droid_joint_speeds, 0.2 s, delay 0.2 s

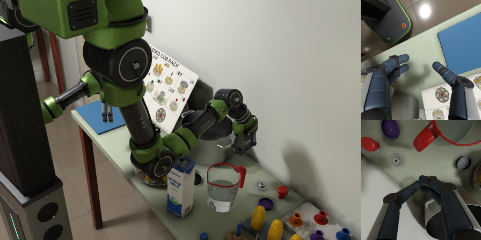R joints 3 10 99 -27 -77 -140, 569 -293 1011, 0 -1 -100, -71 70 -1, 0, tips 0 -7 145, 12 4 146, -12 5 146. L joints -8 -21 128 -33 -84 -125, 363 240 1004, 0 0 -100, 64 77 0, 48, tips 0 33 145, 12 -32 146, -12 -32 147. Torso joints 785. Base. Camera -398 -859 1902, 61 55 -57, 69 -72 3

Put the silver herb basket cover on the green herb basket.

[0.34, 0.25, -0.58, 0.18, 0.40, -0.19, 0.74, 0.000, -0.009, 0.000, 0.000, 0.010, -0.001, 0.000, 0.006, 0.000, 0.00, 0.00, 0.00, 0.00, 0.00, 0.00, 0.62, 0.000, 0.000, 0.000, 0.000, 0.000, 0.000, 0.000, 0.000, 0.000, 0.000, 0.000, 0.000, 0.00]
